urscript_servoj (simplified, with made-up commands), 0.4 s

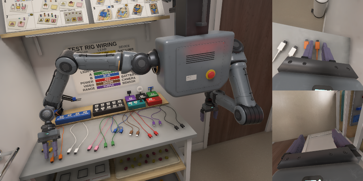R joints -45 -7 7 132 -10 -86 0, 175 -260 692, 0 0 -100, 0 100 0, 94. L joints -19 105 -56 74 -58 25 73, -27 763 832, -62 -3 -79, -4 100 0, 31. Torso joints 454. Base. Camera -727 391 1431, 90 -13 -41, -19 -98 -10
right: servoj([-0.7940, -0.1152, 0.1301, 2.2981, -0.1711, -1.4966, -0.0024])
right: rq_move(0)
left: servoj([-0.3379, 1.8300, -0.9790, 1.2926, -1.0179, 0.4309, 1.2738])
left: rq_move(170)
set_torso([0.454])
set_base([0.000, 0.000, 0.0000])

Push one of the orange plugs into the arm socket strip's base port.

right: servoj([-0.7940, -0.1164, 0.1318, 2.2984, -0.1714, -1.4968, -0.0042])
left: servoj([-0.3584, 1.7774, -0.9365, 1.2491, -1.0367, 0.3997, 1.2588])
left: rq_move(186)
set_base([0.000, 0.000, -0.0005])
